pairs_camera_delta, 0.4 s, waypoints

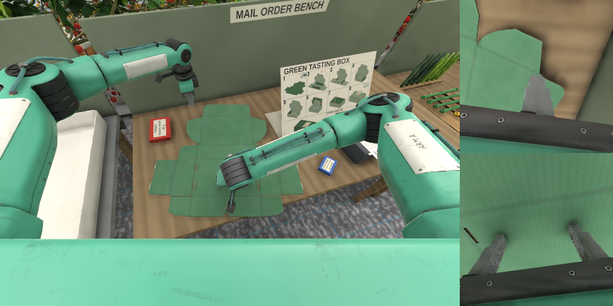R 16 107 685, -1 27 96, -100 1 -1, 90. L -160 -210 776, 4 56 82, -24 -80 56, 0. Base. Head 0 55. Camera 640, 0 -57 -82

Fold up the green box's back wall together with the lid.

R: position x=+1 y=+2 z=+9 rotation rx=+0.0 ry=+0.3 rz=+0.1 grip=+1 | L: position x=-7 y=+43 z=+52 rotation rx=-10.7 ry=+10.5 rz=+7.7 grip=+72 | base forward=+0 left=+0 turn_left=+0.0
